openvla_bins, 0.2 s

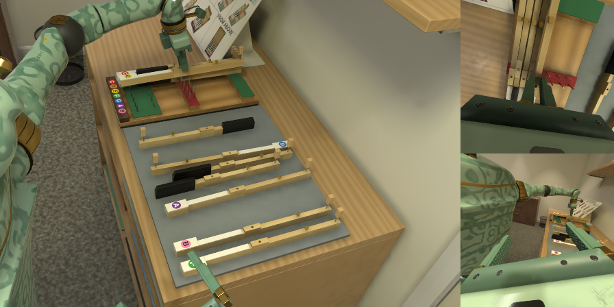R -99 188 622, -52 -58 63, 81 -57 15, 110. L -137 -260 1282, 10 66 75, 37 67 -64, 11. Base. Camera 814, 10 -72 -69

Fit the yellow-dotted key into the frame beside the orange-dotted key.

128 128 128 128 128 128 255 128 131 131 128 128 128 0 128 128 128
